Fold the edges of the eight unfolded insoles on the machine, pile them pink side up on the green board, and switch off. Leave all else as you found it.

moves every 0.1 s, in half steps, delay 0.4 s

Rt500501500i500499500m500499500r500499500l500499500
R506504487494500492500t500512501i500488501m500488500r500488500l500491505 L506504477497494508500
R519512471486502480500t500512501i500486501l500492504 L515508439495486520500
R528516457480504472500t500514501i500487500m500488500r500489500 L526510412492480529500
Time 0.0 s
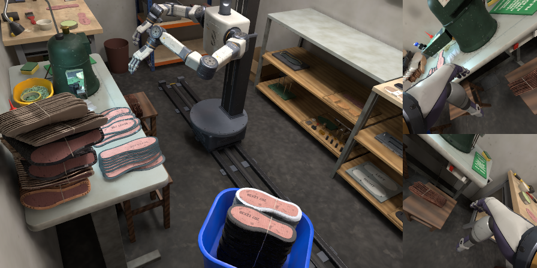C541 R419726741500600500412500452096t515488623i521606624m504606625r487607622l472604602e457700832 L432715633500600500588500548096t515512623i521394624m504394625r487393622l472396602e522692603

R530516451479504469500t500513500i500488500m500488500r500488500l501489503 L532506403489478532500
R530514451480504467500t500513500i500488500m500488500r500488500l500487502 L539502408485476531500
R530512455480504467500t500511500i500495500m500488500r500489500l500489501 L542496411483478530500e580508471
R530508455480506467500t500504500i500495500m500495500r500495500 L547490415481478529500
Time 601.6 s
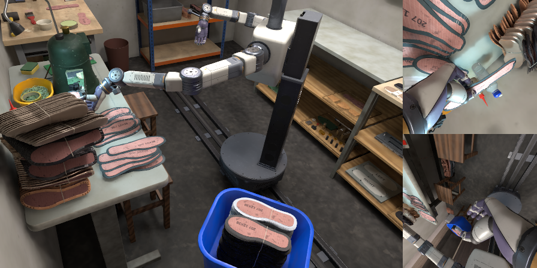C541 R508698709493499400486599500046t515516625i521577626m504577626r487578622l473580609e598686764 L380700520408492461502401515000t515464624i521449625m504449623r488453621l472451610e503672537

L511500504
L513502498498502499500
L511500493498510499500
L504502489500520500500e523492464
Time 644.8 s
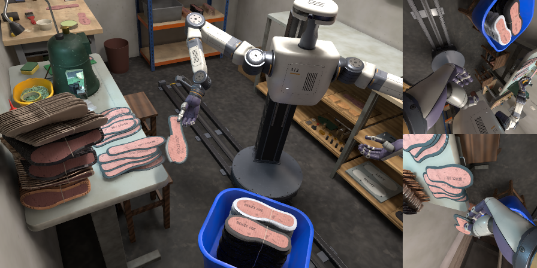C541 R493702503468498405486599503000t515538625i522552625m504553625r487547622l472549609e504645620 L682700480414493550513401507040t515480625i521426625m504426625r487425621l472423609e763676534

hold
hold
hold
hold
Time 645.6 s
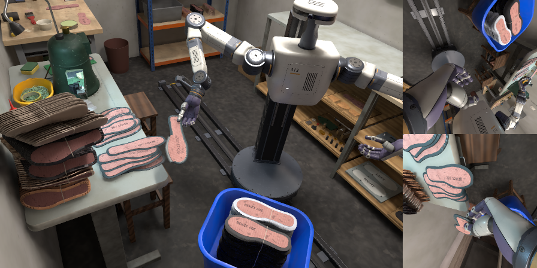C541 R493702503468498405486599503000t515538625i522552625m504553625r487547622l472549609e504645620 L682700480414493550513401507040t515480625i521426625m504426625r487425621l472423609e763676534

R490496505498506499500
R455486514496524499500
R424474522494542498500
R409470530492550497500
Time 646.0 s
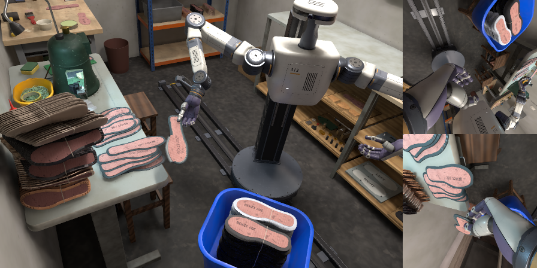C541 R493702503468498405486599503000t515538625i522552625m504553625r487547622l472549609e504645620 L682700480414493550513401507040t515480625i521426625m504426625r487425621l472423609e763676534

R411476537492552499500
R415480543491552501500
R420484546491554501500
R425490550491554501500
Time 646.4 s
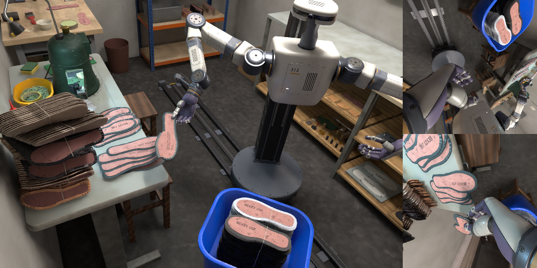C541 R484699506454497411487599503000t515538625i522552625m504553625r487547622l472549609e504646621 L682700481414493550513401507040t515480625i521426625m504426625r487425621l472423609e763676534

R432496555491552501500
R437500559490552503500
R442504562490554503500
R450510565492554504500
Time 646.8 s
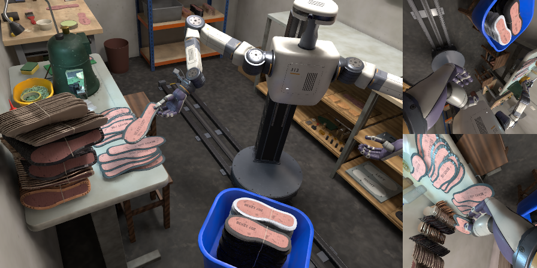C541 R466695515426493433488599502000t515538625i522552625m504553625r487547622l472549609e503649620 L682700481414493550513401507040t515480625i521426625m504426625r487425621l472423609e763676534

R456516565494552504500
R464520568494552506500
R470520562494546506500
R484512539497530503500
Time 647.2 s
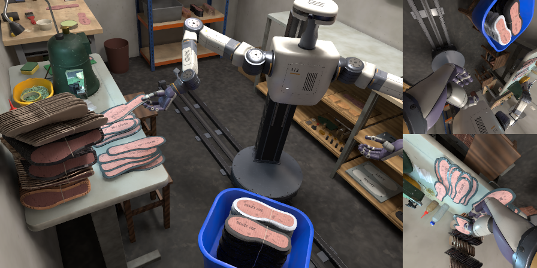C541 R452695528407488465487599500000t515538625i522552625m504553625r487547622l472549609e501651618 L682700481414493550513401507040t515480625i521426625m504426625r487425621l472423609e763676534

hold
hold
hold
hold
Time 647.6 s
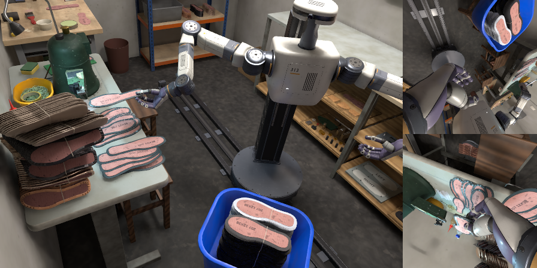C541 R444698543401484501484599501000t515538625i522552625m504553625r487547622l472549609e499653614 L682700480414493550513401507040t515480625i521426625m504426625r487425621l472423609e763676534

R498500499
hold
hold
hold
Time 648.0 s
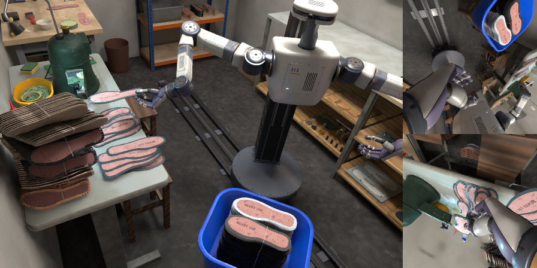C541 R444698544401484504484599501000t515538625i522552625m504553625r487547622l472549609e499654614 L682700480414493550513401507040t515480625i521426625m504426625r487425621l472423609e763676534

hold
R496500499
R472500495
R446500492
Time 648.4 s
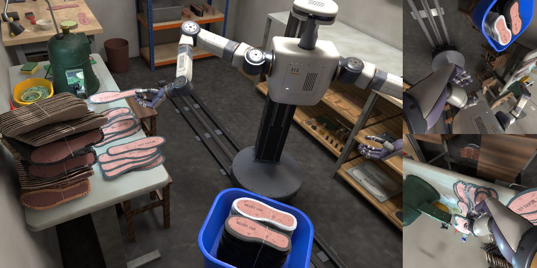C541 R443698544401484504484599501000t515538625i522552625m504553625r487547622l472549609e499654614 L682700480414493550513401507040t515480625i521426625m504426625r487425621l472423609e763676534

R428502488500502500500
R428502488
R431502486
R430500488500500500500
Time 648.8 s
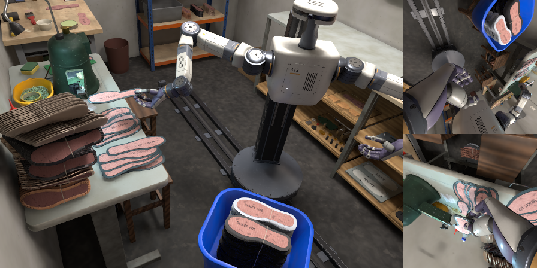C541 R440698543401484504484599501000t515538625i522552625m504553625r487547622l472549609e498654612 L682700481414492550513401507040t515480625i521426625m504426625r487425621l472423609e763676534

R428500488
R428500488
R430500488
R430500488
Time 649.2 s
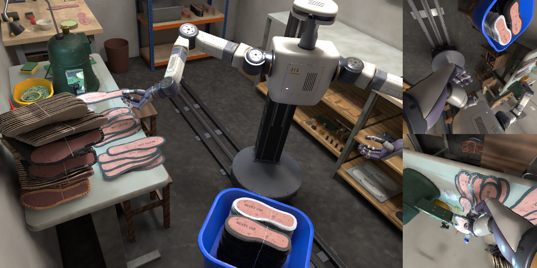C541 R426699541401484505484599501000t515538625i522552625m504553625r487547622l472549609e496656608 L682700480414493550513401507040t515480625i521426625m504426625r487425621l472423609e763676534

R429500490500498500500t502514495
R433500492
R454500503
R478502516500498500500
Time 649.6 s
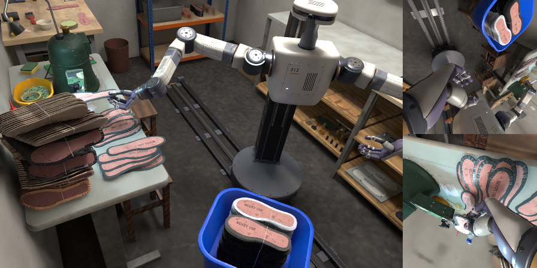C541 R413699539401484505484599501000t515538625i522552625m504553625r487547622l472549609e494658603 L682700480414493550513401507040t515480625i521426625m504426625r487425621l472423609e763676534

R494504517
R499504510
R499504504
R498504506
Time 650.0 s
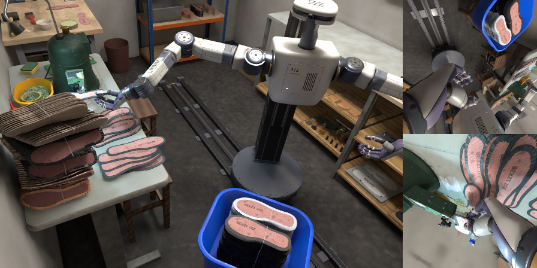C541 R400699538401484505484599501000t515538624i522552625m504553625r487547622l472549609e492660597 L682700480414493550513401507040t515480625i521426625m504426625r487425621l472423609e763676534

R497502509
R498500512
R497500514
R495500513
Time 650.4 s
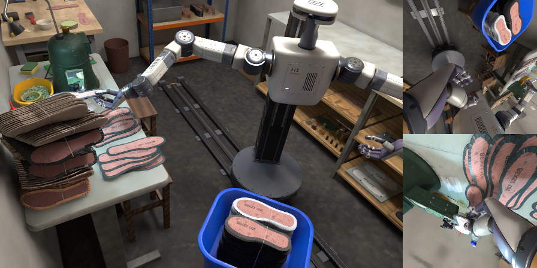C541 R399700540401484504484599501000t515538624i522552625m504553625r487547622l472549609e493659599 L682700480414493550513401507040t515480625i521426625m504426625r487425621l472423609e763676534

R495502513
R494500513
R495502513
R495500513
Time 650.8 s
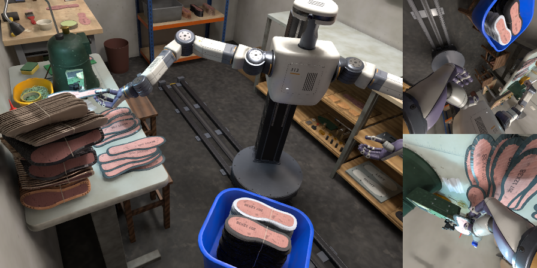C541 R399700542401484504484599501000t515538625i522552625m504552625r487547622l472549609e493658600 L682700480414492550513401507040t515480625i521426625m504426625r487425621l472423609e763676534

R506502513500498500500
R515502512e507496522
R524502510500498500500e509496524
R524500510500498500500e509496524
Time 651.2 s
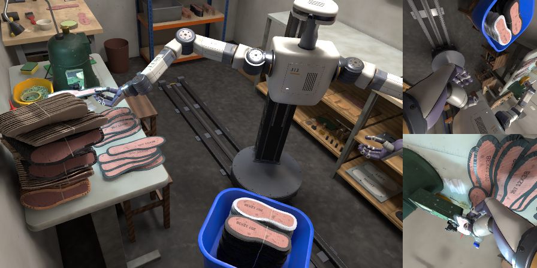C541 R398700545401484504484599501000t515537625i522552625m505552625r487547622l472549609e494658602 L682700480414492550513401507040t515480625i521426625m504426625r487425621l472423609e763676534

R527502507500496500500
R523500506
R525502500500502500500
R523500495500508500500
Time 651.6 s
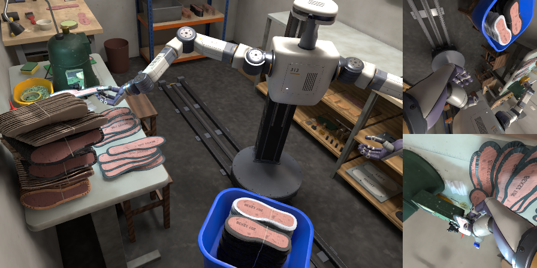C541 R401700547401484502484599501000t515537625i522552625m505552625r487547622l472549609e495657606 L682700481414493550513401507040t515480625i521426625m504426625r487425621l472423609e763676534

R523502489500512500500
R518500489500512500500
R521500488500512500500
R518500489500514500500
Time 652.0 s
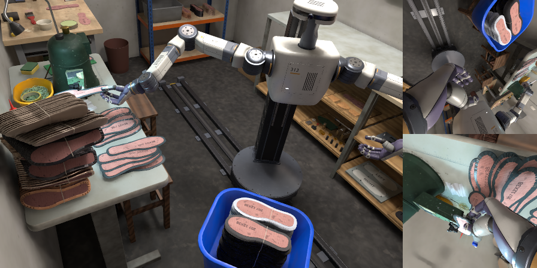C541 R405700548401484502484599501000t515537625i522552625m504552625r487547622l472549609e496656608 L682700481414493550513401507040t515480625i521426625m504426625r487425621l472423609e763676534

R520500486500514500500
R518502485500514500500
R518500485499514502500t503516494i499494498m500497498
R515500486500514500500
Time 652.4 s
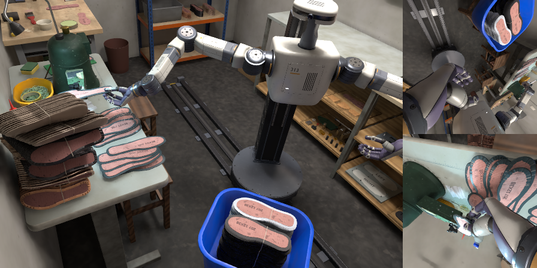C541 R409700546402484510484599502000t515537625i522552625m505552625r487547622l472549609e495657605 L682700481414493550513401507040t515480625i521426625m504426625r487425621l472423609e763676534

R516500484500514500500
R515502482500516500500
R515500480499516502500t502514495m500496498
R515502482500516500500
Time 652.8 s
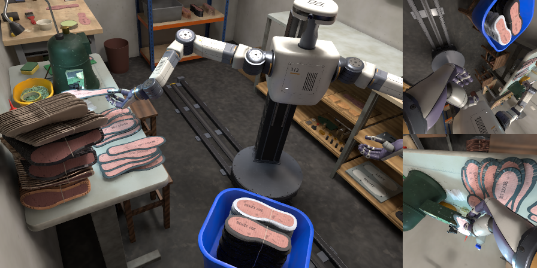C541 R412700544403484519484599504000t515538624i522552625m504552625r487547622l472549609e493659601 L682700480414493550513401507040t515480625i521426625m504426625r487425621l472423609e763676534

R515500486500512500500
R518502491500508500500
R517498500
R518502502500502500500
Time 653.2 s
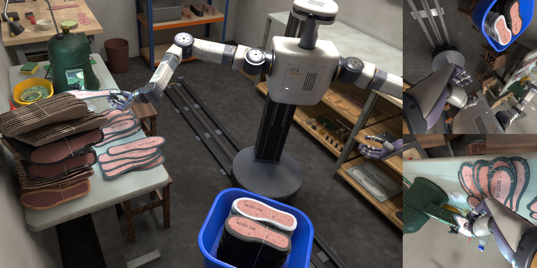C541 R415700541406484528485599505000t516538624i522553626m504553625r487547622l472549609e492661595 L682700481414493550513401507040t515480625i521426625m504426625r487425621l472423609e763676534

R514500507
R516502508
R515498512500498500500
R517500512500496500500
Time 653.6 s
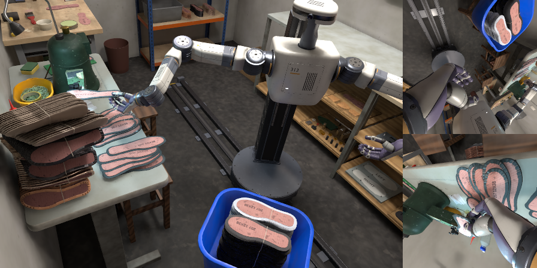C541 R419700540408484534485599506000t515538624i521552626m504553625r487547622l472549609e491663592 L682700480414493550513401507040t515480625i521426625m504426625r487425621l472423609e763676534

R515500512
R514502507
R513500506
R514500507
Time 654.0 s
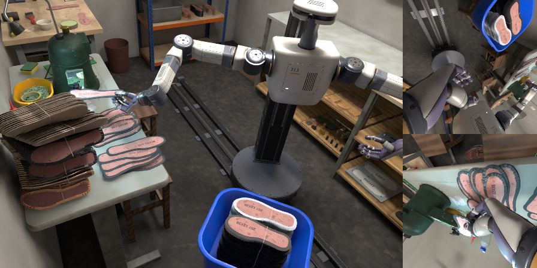C541 R422700542407484534485599506000t515538624i521552626m504553625r487547622l472549609e492661595 L682700480414493550513401507040t515480625i521426625m504426625r487425621l472423609e763676534

R514500507500498500500
R514500507
R513500505500500500500
R515500501500502500500
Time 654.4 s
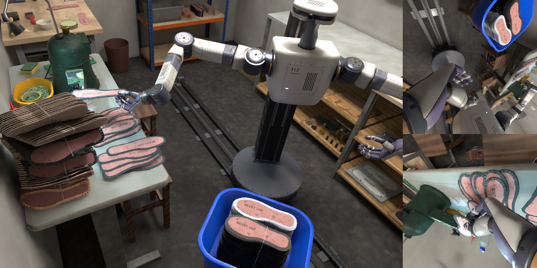C541 R424700543407484533485599506000t516538624i521552626m504553625r487547622l472549609e492660597 L682700480414493550513401507040t515480625i521426625m504426625r487425621l472423609e763676534

R513500498500504500500
R513500498500506500500
R509500499
hold
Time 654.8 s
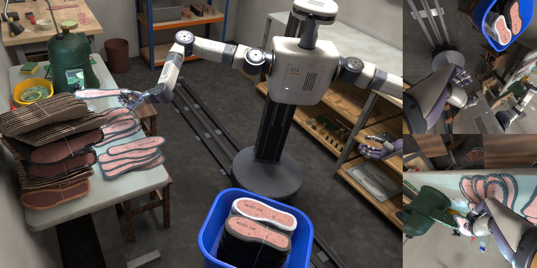C541 R427700545407484532485599506000t516538624i521552626m504553625r487547622l472549609e493659599 L682700481414493550513401507040t515480625i521426625m504426625r487425621l472423609e763676534

hold
hold
R516498491t501515495i499493497
R534496480
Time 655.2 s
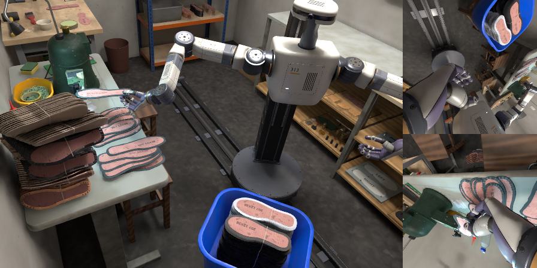C541 R429700544408484535485599506000t516538624i521552626m504553625r487547622l472549609e492660598 L682700480414493550513401507040t515480625i521426625m504426625r487425621l472423609e763676534

R551494475
R557488477501500503500
R565484483
R567480483500496500500
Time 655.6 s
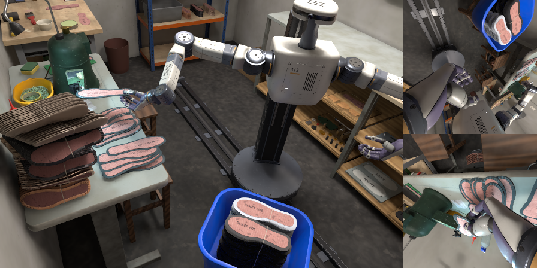C541 R430700544408484535485599506000t515538624i521552626m504553625r487547622l472549609e492660597 L682700481414493550513401507040t515480625i521426625m504426625r487425621l472423609e763676534

R556484479501484498500
R538490469501470496500e503502516
R521500459503454497500
R511506451504446495500
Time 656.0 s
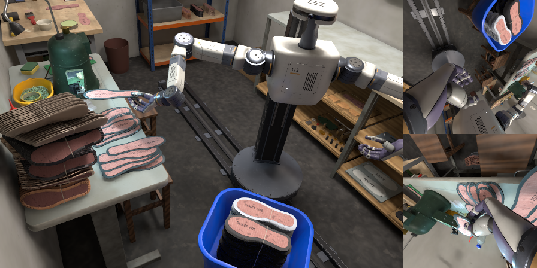C541 R443698539408483534485599507000t515538624i521553625m504553625r487547622l472549609e492661595 L682700480414493550513401507040t515480625i521426625m504426625r487425621l472423609e763676534

R514510448506442496500
R523508447506440496500
R534508446506440496500
R541508451506440496500
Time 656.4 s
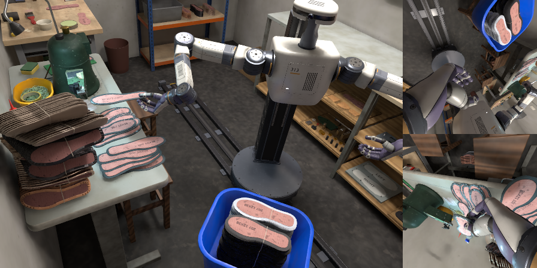C541 R450696531402485511486599504000t515538624i521553625m504553625r487547622l472549609e493660600 L682700480414493550513401507040t515480625i521426625m504426625r487425621l472423609e763676534

R551508452508440496500
R560508455508438496500
R569508460507438498500
R576508465507440498500
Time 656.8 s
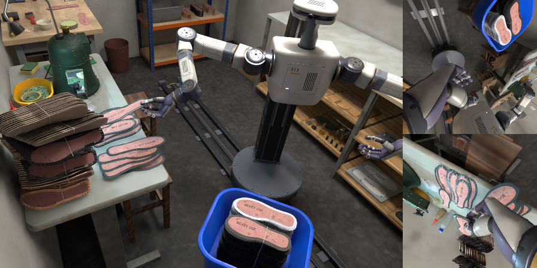C541 R455698519405489471488599503000t515538624i521553625m504553625r487547622l472549609e495656606 L682700481414492550513401507040t515480625i521426625m504426625r487425621l472423609e763676534

R580508471506440500500
R586508477508440501500
R592510485508440501500
R591508489506444500500
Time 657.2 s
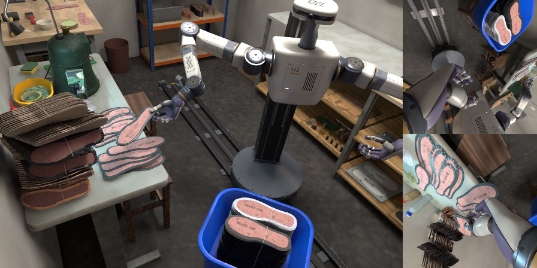C541 R466700510422492438488599503000t515538624i521553625m504553625r487547622l472549609e498653612 L682700480414493550513401507040t515480625i521426625m504426625r487425621l472423609e763676534

R559504495504464501500
R524502498502484501500
hold
R497500501
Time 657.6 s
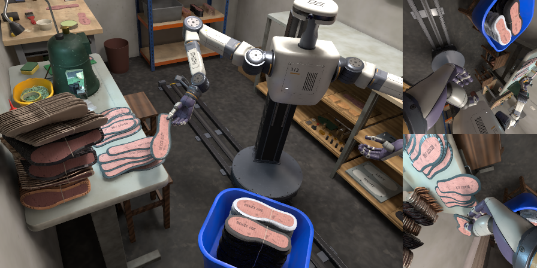C541 R487702504457497410487599503000t515538624i521553625m504553625r487547622l472549609e503647619 L682700480414493550513401507040t515480625i521426625m504426625r487425621l472423609e763676534

hold
hold
hold
hold
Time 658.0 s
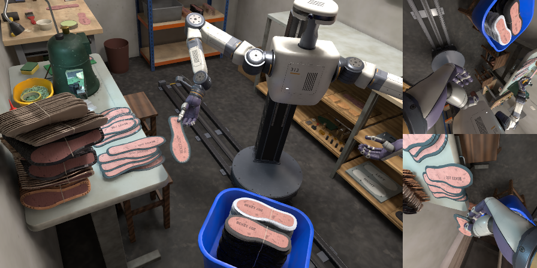C541 R493702503468498405486599503000t515538624i521553625m504553625r487547622l472549609e504645620 L682700480414493550513401507040t515480625i521426625m504426625r487425621l472423609e763676534

hold
hold
hold
hold
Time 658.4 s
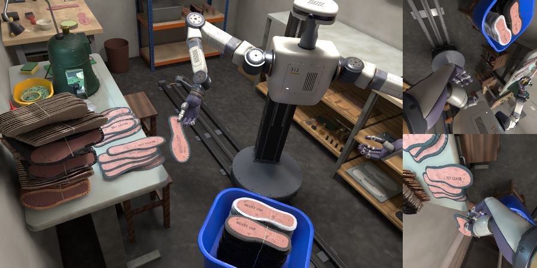C541 R493702503468498405486599503000t515538624i521553625m504553625r487547622l472549609e504645620 L682700480414493550513401507040t515480625i521426625m504426625r487425621l472423609e763676534

hold
hold
hold
hold
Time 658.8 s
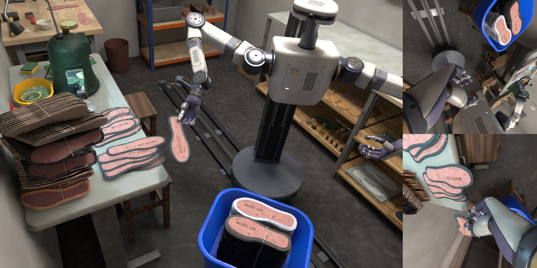C541 R493702503468498405486599503000t515538624i521553625m504553625r487547622l472549609e504645620 L682700480414493550513401507040t515480625i521426625m504426625r487425621l472423609e763676534

hold
hold
hold
hold
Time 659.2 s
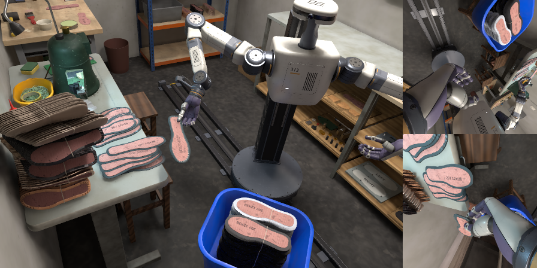C541 R493702503468498405486599503000t515538624i521553625m504553625r487547622l472549609e504645620 L682700480414493550513401507040t515480625i521426625m504426625r487425621l472423609e763676534

hold
hold
hold
hold
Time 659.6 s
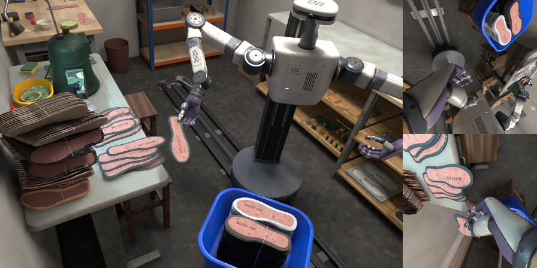C541 R493702503468498405486599503000t515538624i521553625m504553625r487547622l472549609e504645620 L682700480414493550513401507040t515480625i521426625m504426625r487425621l472423609e763676534

Rt500514495m500497499 B499500499
B494497495
B487492488
B480487481
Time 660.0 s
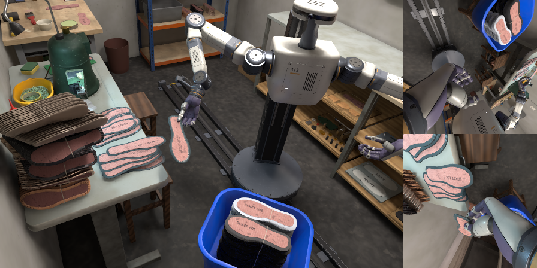C541 R493702503468498405486599503000t515538624i521553625m504553625r487547622l472549609e504645620 L682700480414493550513401507040t515480625i521426625m504426625r487425621l472423609e763676534

B474483474
B468479468
B462474463
B457468458
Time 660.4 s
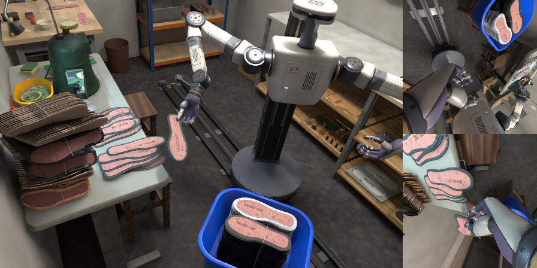C541 R491702507466498406486599503000t514539624i521553625m504553625r487547622l472549609e503645624 L679700482415492552513401507040t515480625i521426625m504426625r487425621l472423609e761676534

B454464454
B451460450
B450455447
B451452446
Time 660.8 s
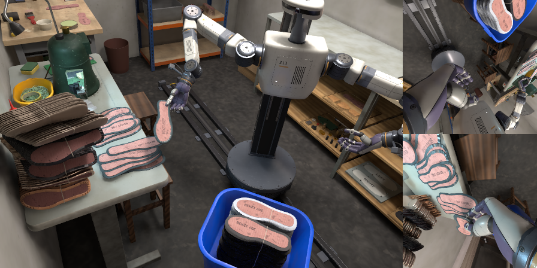C541 R473702540456498410486599504000t514539624i521553625m504553625r487547622l472549609e497645659 L658700494421492560514401505040t515480625i521426625m504426625r487425621l472423609e742676538

B451449444
B453447444
B455444444
B459444447
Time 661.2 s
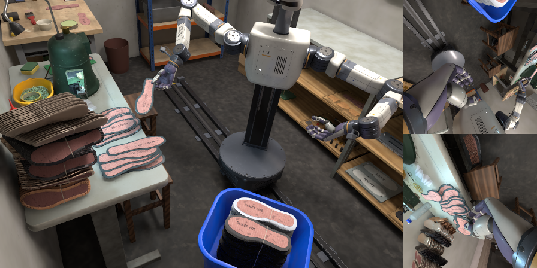C541 R451702587443498418487599506000t514539624i521553625m504553625r487547622l472549609e492645702 L627700514431492572514401503040t515480625i521426625m504426625r487425621l472423609e716676545

Rt502514495m501495498 B463446449
B467448451
B472451455
B477456460
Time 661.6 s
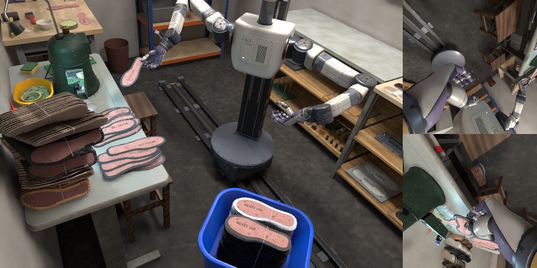C541 R433702634432498427488599508000t514539624i521553625m504554625r487547622l472549609e490645736 L596700537442492581515401501040t515480625i521426625m504426625r487425621l472423609e692676552

B481461465
B486468471
B490475478
B493482484
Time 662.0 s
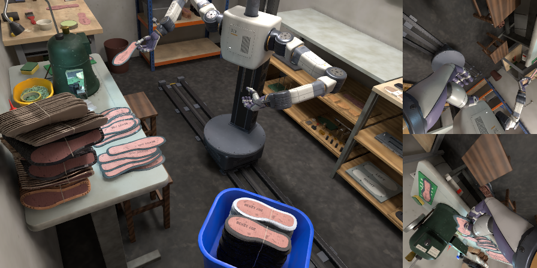C541 R419702682422498437490599509000t515538624i521553625m505553625r487547622l472549609e490645774 L566699562454493589515401499040t515480625i521426625m504426625r487425621l472423609e663676563

B496490491
hold
hold
hold
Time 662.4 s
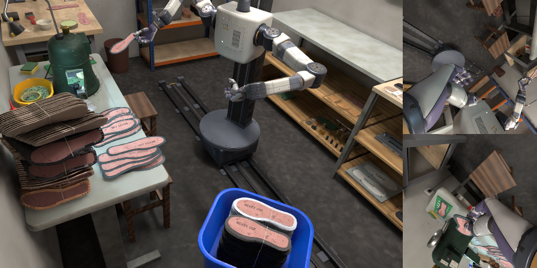C541 R411702712417498445491599510000t515538624i521553625m505553625r487547622l472549609e491645799 L547699579463493593514401498040t515480625i521426625m504426625r487425621l472423609e643676571

hold
hold
hold
hold
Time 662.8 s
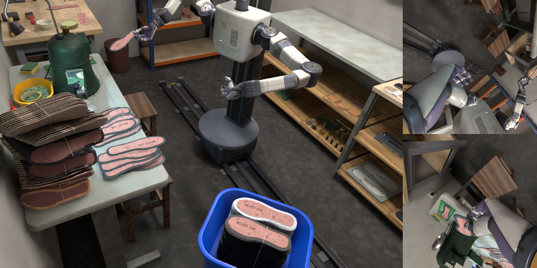C541 R411702715416498446491599511000t515538624i521553625m505553625r487547622l472549609e492645800 L545700580464492593514401498040t515480625i521426625m504426625r487425621l472423609e642676572

hold
hold
hold
hold
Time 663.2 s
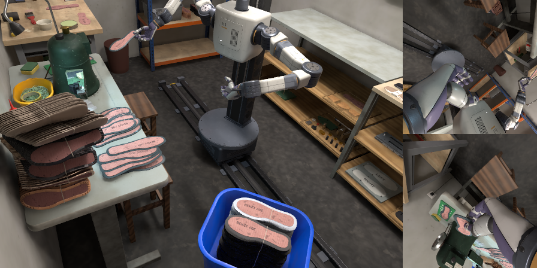C541 R411702715416498446491599511000t515538624i521553625m505553625r487547622l472549609e491645800 L545700580464493593514401498040t515480625i521426625m504426625r487425621l472423609e642676572

hold
hold
hold
hold
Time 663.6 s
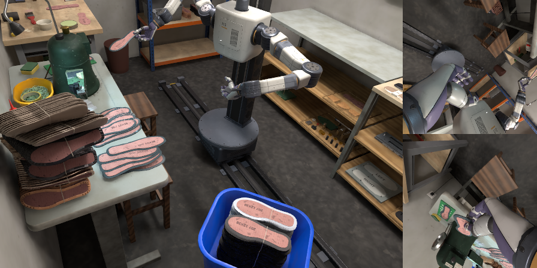C541 R411702715416498446491599511000t515538624i521553625m505553625r487547622l472549609e491645800 L545700580464493593514401498040t515480625i521426625m504426625r487425621l472423609e642676572

hold
hold
hold
hold
